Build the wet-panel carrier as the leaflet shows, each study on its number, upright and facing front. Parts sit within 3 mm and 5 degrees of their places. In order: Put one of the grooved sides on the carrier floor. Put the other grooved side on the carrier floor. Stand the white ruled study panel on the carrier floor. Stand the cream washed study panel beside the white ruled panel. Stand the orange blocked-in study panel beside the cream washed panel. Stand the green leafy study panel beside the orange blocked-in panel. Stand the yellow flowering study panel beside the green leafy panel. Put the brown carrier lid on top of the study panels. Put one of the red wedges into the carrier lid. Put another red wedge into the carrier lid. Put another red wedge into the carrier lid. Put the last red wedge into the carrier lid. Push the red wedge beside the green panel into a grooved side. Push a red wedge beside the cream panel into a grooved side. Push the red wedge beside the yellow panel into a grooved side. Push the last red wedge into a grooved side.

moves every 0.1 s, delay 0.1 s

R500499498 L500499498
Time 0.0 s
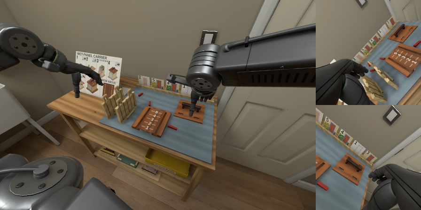C541 R532569330500600500550500587081t513490603i518589604m503590605r489590602l476588586e572503258 L433560343500600500450500413080t513510603i518411604m503410605r489410602l476412586e383533262 E531540

R500497498 L500496498
R500490498e499491501 L501489499e500491501
R501480499e500482501 L501480499e500482501
R501472499e500474501 L501472499e500474501
R501469499e500471501 L500470498e500471500
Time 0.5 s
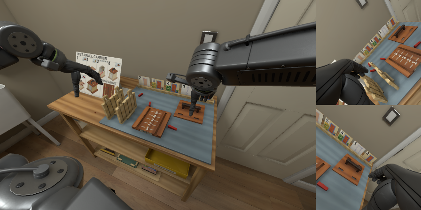C541 R532568330500600500550500587081t513490603i518589604m503590605r489590602l476588586e572503257 L433559343500600500450500413080t513510603i518411604m503410605r489410602l476412586e383533262 E531540

R500472498e499471501 L500472498e500471500
R500479498e499478501 L500479498e500477500
hold
hold
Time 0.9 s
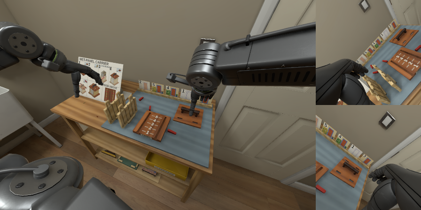C541 R532569330500600500550500587081t513490603i518589604m503590605r489590602l476588586e572503258 L433560343500600500450500413080t513510603i518411604m503410605r489410602l476412586e383533262 E531540

hold
hold
B500500502
B501500510
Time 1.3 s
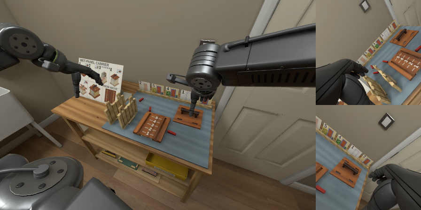C541 R532569330500600500550500587081t513490603i518589604m503590605r489590602l476588586e572503258 L433560343500600500450500413080t513510603i518411604m503410605r489410602l476412586e383533262 E531540

B502499523
B503498537
B504498548
B506498558
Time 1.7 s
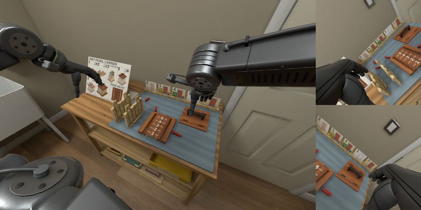C541 R532569330500600500550500587081t513490603i518589604m503590605r489590602l476588586e573503256 L433560343500600500450500413080t513510603i518411604m503410605r489410602l476412586e383533264 E531540

B507498567
B507498573
B507498577
B507498579
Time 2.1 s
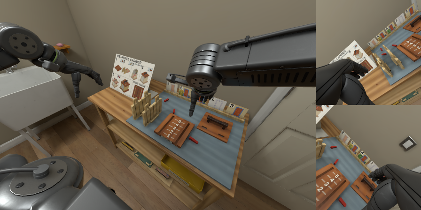C541 R532569330500600500550500587081t513490603i518589604m503590605r489590602l476588586e573503255 L433560343500600500450500413080t513510603i518411604m503410605r489410602l476412586e384533264 E531540

B507498579
B507498576
B506497571
B506497563
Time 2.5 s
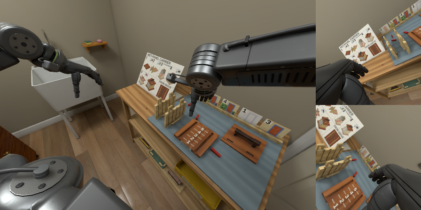C541 R532568330500600500550500587081t513490603i518589604m503590605r489590602l476588586e573503255 L433560343500600500450500413080t513510603i518411604m503410605r489410602l476412586e384533264 E531540

B505498554
B504499544
B503499532
B502499518
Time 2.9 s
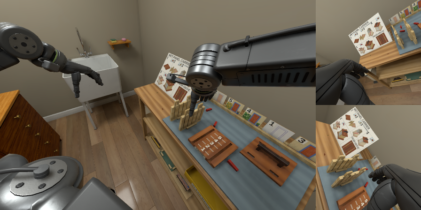C541 R532569330500600500550500587081t513490603i518589604m503590605r489590602l476588586e572503258 L433560343500600500450500413080t513510603i518411604m503410605r489410602l476412586e383533262 E531540

hold
hold
hold
hold
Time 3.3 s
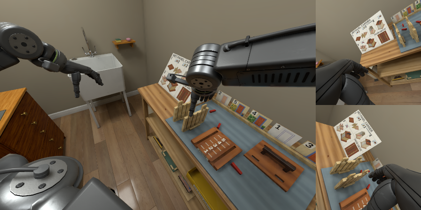C541 R532568330500600500550500587081t513490603i518589604m503590605r489590602l476588586e572503258 L433560343500600500450500413080t513510603i518411604m503410605r489410602l476412586e383533262 E531540

hold
E495500
E474502
E443505
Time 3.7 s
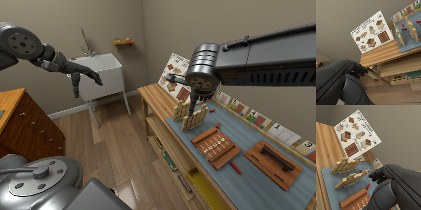C541 R531568331500600500549500587081t513490603i518589604m503590605r489590602l476588586e572503258 L432560343500600500451500413080t513510603i518411604m503410605r489410602l476412586e383533261 E530540

E409508
E385510
E377511
E387510
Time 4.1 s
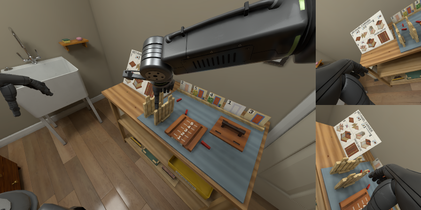C542 R493568336500600500514500599081t513490603i518589604m503590605r489590602l476588586e557503283 L396559311500600500486500401080t513510603i518411604m503410605r489410602l476412586e379533217 E509542

E414508
hold
hold
hold
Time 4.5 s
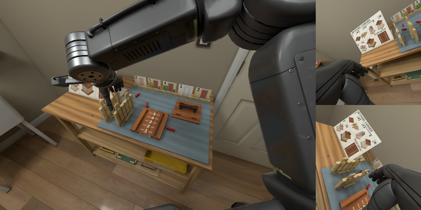C544 R457567327500600500479500598081t513490603i518589604m503590605r489590602l476588586e535502300 L374559271500600500521500402080t513510603i518411604m503410605r489410602l476412586e391532177 E489544

hold
hold
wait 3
L503504501500500498500e496505502
L505512506501499495500e490515506
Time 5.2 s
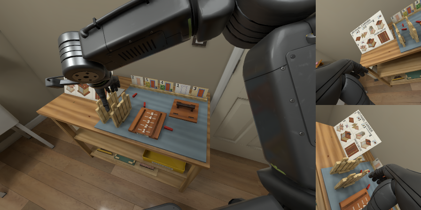C544 R455567326500600500478500598081t513490603i518589604m503590605r489590602l476588586e534502300 L374559269500600500522500403080t513510603i518411604m503410605r489410602l476412586e392532175 E488544

L510523514501498491500e482527511
L516534525501497487500e475536520
L527541536501498485500e469544532
L539543547500500485500e465547546
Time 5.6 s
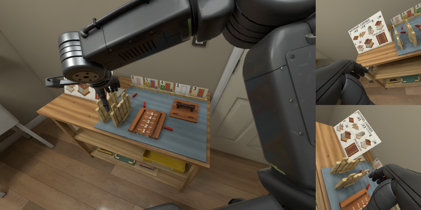C544 R455567326500600500478500598081t513490603i518589604m503590605r489590602l476588586e534502301 L377567274511599501524498403080t513510603i518411604m503410605r489410602l476412586e388539178 E488544

L553539556498502487500e464542559
Re499502501 L564532561497503492500e467531572
L571524560497504498500e472515580
L572515555498504504500e481501583
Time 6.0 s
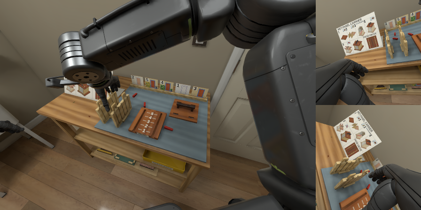C544 R455567326500600500478500598081t513490603i518589604m503590605r489590602l476588586e535502300 L393579292525597499522493403080t513510603i518411604m503410605r489410602l476412586e377552195 E488544

Re498501501 L567507546499503509500e489485578
L557502536501501513500e497473570
L544498527502500516500e503464559
L531496519503498516500e506461544
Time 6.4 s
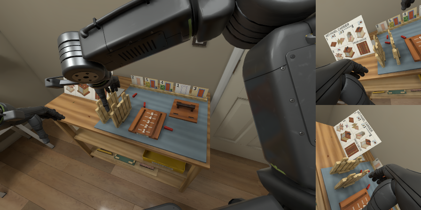C544 R455567326500600500478500598081t513490603i518589604m503590605r489590602l476588586e534502300 L413583307516599496520493402080t513510603i518411604m503410605r489410602l476412586e371551219 E488544

L520496513504498513500e508467531
L512496508503498509500e506476519
L506497503502499506500e504486510
hold
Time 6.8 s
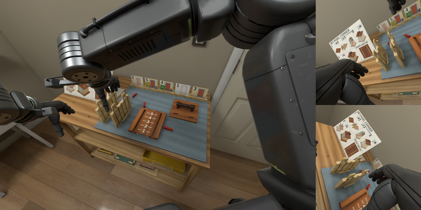C544 R455567326500600500478500598081t513490603i518589604m503590605r489590602l476588586e534502300 L419581312501600499522499403080t513510603i518411604m503410605r489410602l476412586e373539232 E488544

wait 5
L502499499
hold
L503498499
hold
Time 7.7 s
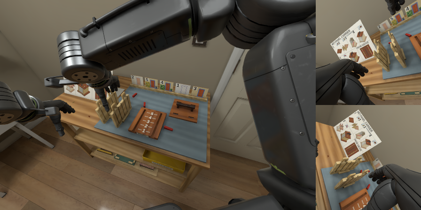C544 R455567326500600500478500598081t513490603i518589604m503590605r489590602l476588586e534502300 L419581312500600500523500403080t513510603i518411604m503410605r489410602l476412586e373538233 E488544

hold
L501499499
hold
R501500501500498500500t500504501i500496501m500496500r500496500l500497502
R499503507500493500500t500510501i500490501m500490500r500490500l500493504
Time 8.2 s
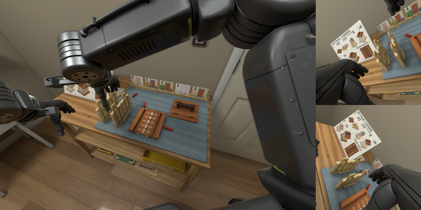C544 R455567326500600500478500597081t513490603i518588605m503589605r489589602l476587586e534502300 L419581312500600500522500403080t513510603i518411604m503410605r489410602l476412586e373538233 E488544

R497507514500486500500t500511501i500488501m500488500r500488500l500491504
R495512523500477500500t500513500i500488500m500488500r500488500l501490504e510518519
R493516530500471501500t500511500i500489500m500488500r500488500l501491503e512524523
R491517534500467501500t500512500i500489500m500488500r500488500l500490502
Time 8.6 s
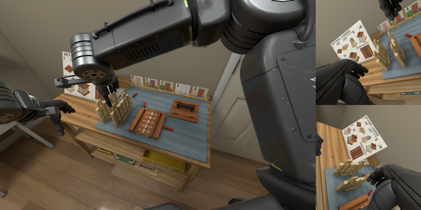C544 R454570331501600500462501592060t513503605i518575606m503576605r490576602l477577591e536505304 L419581312500600500523500403080t513510603i518411604m503410605r489410602l476412586e373538233 E488544

R491518535501465501500t500512500i500489500m500488500r500488500l500488501
R490518536501464501500t500508500i500498500m500499500r500495500l500494500
R490519536501464501500t500499500i500499500m500499500r500499500l500501499
R490519536500464501500t500502500i500497500m500497500r500498500l500499500
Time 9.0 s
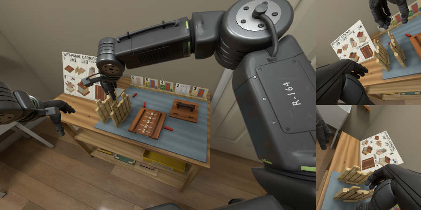C544 R449576344501600499427501568039t513515605i518566606m503567605r490565602l477567592e540519314 L419581312500600500522500403080t513510603i518411604m503410605r489410602l476412586e373538233 E488544

R490519537500464501500t501510498i500492499m500495499l500497500
R490520537500465501500t500501500i500498500m500499500r500499500l500499500
R491524535501466501500t500503500i500497500m500499500r500499500l500498500
R493532529501470501500t499497500i500501500m500499500
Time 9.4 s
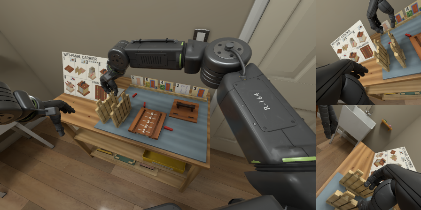C544 R446582354501600499408501539031t513519604i518561605m503563605r490563602l477565592e538533319 L419581312500600500523500403080t513510603i518411604m503410605r489410602l476412586e373538233 E488544

R495538522501477502500t500499500m500498500
R498537513501486501500i500501500e482533500
R500530506501493501500e489522500
R501518501e496510499
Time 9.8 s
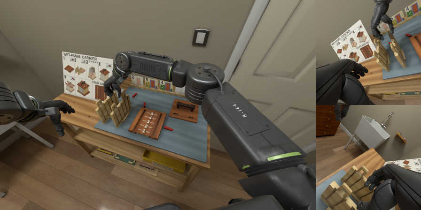C544 R444593361500600499401500516032t513517604i518561605m503562605r490563602l477564592e531548320 L419581312500600500523500403080t513510603i518411604m503410605r489410602l476412586e373538232 E488544

hold
hold
hold
hold
hold
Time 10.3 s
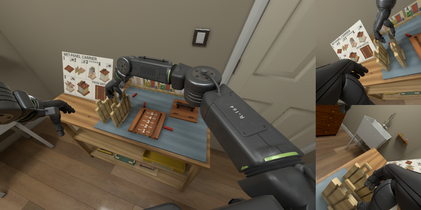C544 R444597361500600500401500514032t513517604i518561605m503562605r490563602l477564592e530550320 L419581312500600500522500403080t513510603i518411604m503410605r489410602l476412586e373538233 E488544

hold
R503498498
hold
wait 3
R501506499
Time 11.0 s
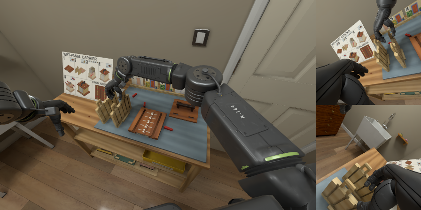C544 R444596361500600500401500514032t513517604i518561605m503562605r490563602l477564592e531550320 L419581312500600500522500403080t513510603i518411604m503410605r489410602l476412586e373538233 E488544

R500513499
R500522499
R501527499
R501530499
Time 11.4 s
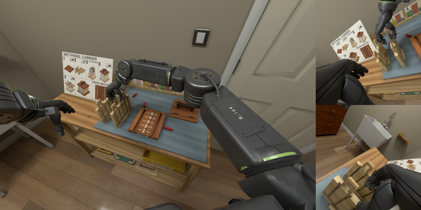C544 R444602361500600500401500514032t513517604i518561605m503562605r490563602l477564592e530553321 L419581312500600500523500403080t513510603i518411604m503410605r489410602l476412586e373538233 E488544

R502531499
R501529499
R501525499
R501516499
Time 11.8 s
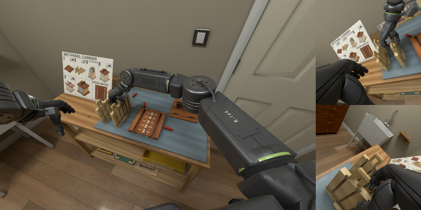C544 R444611361500600500401500514032t513517604i518561605m503562605r490563602l477564592e529557320 L419581312500600500522500403080t513510603i518411604m503410605r489410602l476412586e373538232 E488544

hold
hold
Rt500502500i500497500m500497500r500497500l500498500
Rt500504500i500495500m500495500r500495500l500496500
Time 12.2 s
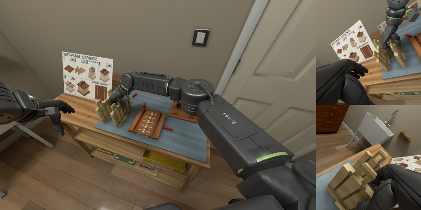C544 R444614361500600500401500514032t513517604i518561605m503562605r490562602l477564592e529560320 L419581312500600500522500403080t513510603i518411604m503410605r489410602l476412586e373538233 E488544

Rt500504500i500495500r500495500l500496500
Rt500504500i500495500m500495500r500495500l500495500
Rt500504500i500495500m500495500r500495500l500495500
Ri500495500m500495500r500495500l500495500
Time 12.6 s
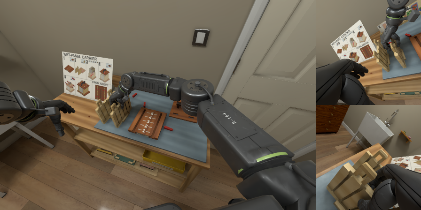C544 R444614361500600500401500514020t513522604i518555605m503555605r490556602l477558592e529560320 L419581312500600500523500403080t513510603i518411604m503410605r489410602l476412586e373538233 E488544

Rt500504500i500494500m500495500r500494500l500494500
Rt500504500i500494500m500495500r500494500l500494500
Rt500504500i500494500m500495500r500494500l500494500
Rt500499500i500499500m500495500r500494500l500494500
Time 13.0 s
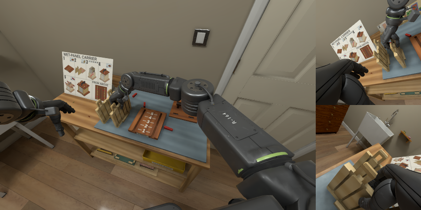C544 R444614361500600500401500514012t513524605i518549606m503549605r490549602l476551592e529560320 L419581312500600500522500403080t513510603i518411604m503410605r489410602l476412586e373538233 E488544

Rm500495500r500494500l500494500
Ri500500499m500495500r500495500l501494500
Rt500508498i500494498m500499499r500496500
Rt501519495i499490497m500499498
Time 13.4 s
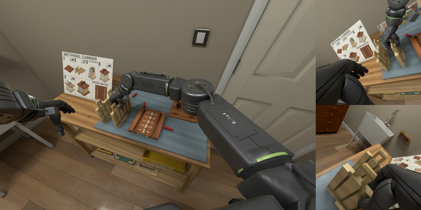C544 R444614361500600500401500514012t513522605i518548605m503545606r489543603l477544592e529560320 L419581312500600500523500403080t513510603i518411604m503410605r489410602l476412586e373538233 E488544

Rt502526491i499487495m500497497r500496498
Rt502526490i499486495m500495497
Ri499485494r501494497l500499500
hold
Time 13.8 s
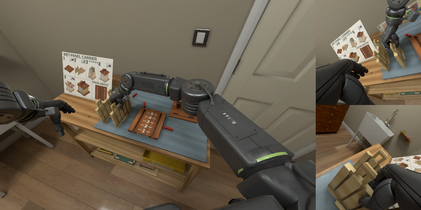C544 R444614361500600500401500514008t513526604i517548606m503546605r489543603l477543592e529560320 L419581312500600500522500403080t513510603i518411604m503410605r489410602l476412586e373538233 E488544

hold
R502490498 L502497508500497500500t500498501i500502501m500503500r500503500l500502501
R502481497e502488501 L504495518500493500500t500492501i500508501m500508500r500508500l500506503
R503470490e509479504 L506491535500486500500t500489501i500512501m500512500r500512500l500508504
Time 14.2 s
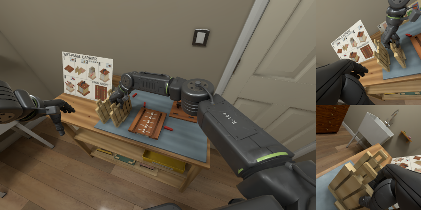C544 R444612361500600500401500514008t513526604i516548606m503546605r489543603l477542592e530559320 L419580314500600500525500403080t513508604i518414605m503413605r490413602l476414587e374536235 E488544

R505466481e516473504 L507488548500481500500t500488500i500512500m500512500r500512500e525464550
R508472464e526472505 L508485559501476500500t500488500i500511500m500512500r500512500l501506503e535459558
R511482450500499500500t500523491i501483493m501495498r501496498e531472504 L509484565501474500500t500488500i500511500m500512500r500512500l501509502e546456561
R513491439e532473502 L509489568501472501500t500487500i500512500m500512500r500512500l500513502e551466563
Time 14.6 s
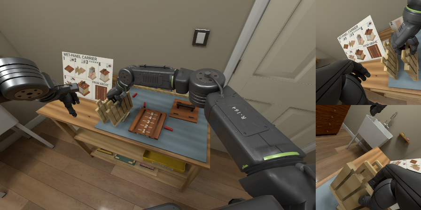C544 R445603352500600500401500514008t514526604i516548606m503546605r489541602l477542592e537550322 L421577331501600499547498412051t513493604i518429606m503429605r490428602l477423591e383525252 E488544

R514496434e528473500 L509496569501472501500t500495500i500501500m500501500r500505500l500509501e558474564
R514498432e523473498 L508507568502472501500t501483497i500507499m500503499r500504500l500507500e561487564
R514499432499499501500e517473497 L508515568502472501500t500499500i500504500m500504500r500503500l500502500e563501563
R513499431t499524491 L508521567502473501500t500498500m500505500l500503500
